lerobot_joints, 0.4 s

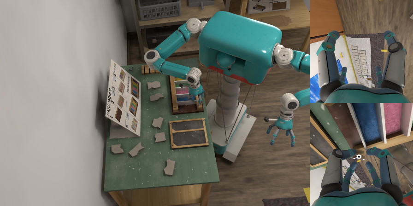R joints 68 40 -63 121 80 -93 -58, 340 -94 83, -3 9 -100, -86 50 7, 35, tips 0 -24 123, 25 0 123, 0 24 123, -24 0 123. L joints 63 101 -67 136 -113 68 -50, 399 420 145, 44 17 -88, -26 -92 -30, 124, tips 0 69 123, 68 0 123, 0 -69 123, -68 0 124. Torso joints 443. Base. Camera 1235 358 1509, -43 -38 -82, -54 84 -11
{"right_j1.pos": 67.9, "right_j2.pos": 39.6, "right_j3.pos": -62.9, "right_j4.pos": 121.1, "right_j5.pos": 80.4, "right_j6.pos": -93.4, "right_j7.pos": -58.1, "right_grip.pos": 28, "right_thumb_x.pos": 0.0, "right_thumb_y.pos": -24.3, "right_thumb_z.pos": 122.9, "right_index_x.pos": 24.5, "right_index_y.pos": 0.0, "right_index_z.pos": 123.2, "right_middle_x.pos": 0.0, "right_middle_y.pos": 24.4, "right_middle_z.pos": 122.9, "right_ring_x.pos": -24.2, "right_ring_y.pos": 0.0, "right_ring_z.pos": 122.7, "left_j1.pos": 62.9, "left_j2.pos": 101.3, "left_j3.pos": -67.0, "left_j4.pos": 135.6, "left_j5.pos": -113.2, "left_j6.pos": 67.7, "left_j7.pos": -50.4, "left_grip.pos": 98, "left_thumb_x.pos": 0.0, "left_thumb_y.pos": 68.5, "left_thumb_z.pos": 123.4, "left_index_x.pos": 68.4, "left_index_y.pos": 0.0, "left_index_z.pos": 123.5, "left_middle_x.pos": 0.0, "left_middle_y.pos": -68.6, "left_middle_z.pos": 122.8, "left_ring_x.pos": -67.5, "left_ring_y.pos": 0.0, "left_ring_z.pos": 123.7, "t1.pos": 443.1, "forward.pos": 0.0, "left.pos": 0.0, "turn_left.pos": 0.0}

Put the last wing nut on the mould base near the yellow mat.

{"right_j1.pos": 58.8, "right_j2.pos": 62.1, "right_j3.pos": -55.9, "right_j4.pos": 137.3, "right_j5.pos": 78.1, "right_j6.pos": -90.9, "right_j7.pos": -40.3, "right_grip.pos": 29, "right_thumb_x.pos": 0.0, "right_thumb_y.pos": -24.4, "right_thumb_z.pos": 122.5, "right_index_x.pos": 25.3, "right_index_y.pos": 0.0, "right_index_z.pos": 122.8, "right_middle_x.pos": 0.0, "right_middle_y.pos": 25.0, "right_middle_z.pos": 122.9, "right_ring_x.pos": -24.9, "right_ring_y.pos": 0.0, "right_ring_z.pos": 122.7, "left_j1.pos": 62.9, "left_j2.pos": 101.3, "left_j3.pos": -67.0, "left_j4.pos": 135.6, "left_j5.pos": -113.2, "left_j6.pos": 67.7, "left_j7.pos": -50.4, "left_grip.pos": 98, "left_thumb_x.pos": 0.0, "left_thumb_y.pos": 69.1, "left_thumb_z.pos": 122.5, "left_index_x.pos": 68.3, "left_index_y.pos": 0.0, "left_index_z.pos": 123.5, "left_middle_x.pos": 0.0, "left_middle_y.pos": -68.3, "left_middle_z.pos": 122.9, "left_ring_x.pos": -67.2, "left_ring_y.pos": 0.0, "left_ring_z.pos": 123.5, "t1.pos": 443.1, "forward.pos": 0.0, "left.pos": 0.0, "turn_left.pos": 0.0}
